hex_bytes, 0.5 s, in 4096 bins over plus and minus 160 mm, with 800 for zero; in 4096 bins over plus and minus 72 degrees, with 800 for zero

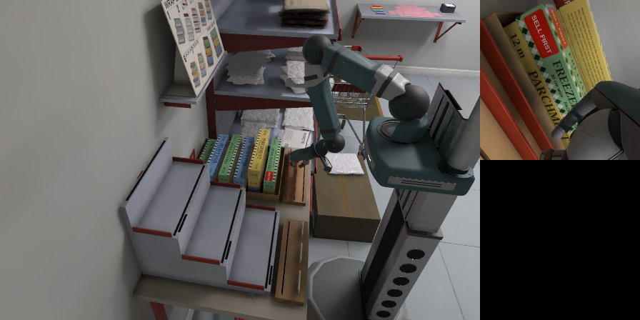R 246 916 1118, 0 90 43, -99 -7 16, 7, tips 15 31 124, 15 62 125, 6 44 74. Base. Camera 1845, 0 62 78, 100 1 0

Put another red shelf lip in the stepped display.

8227E285C805804809EBA800800800800800800800800800800800800
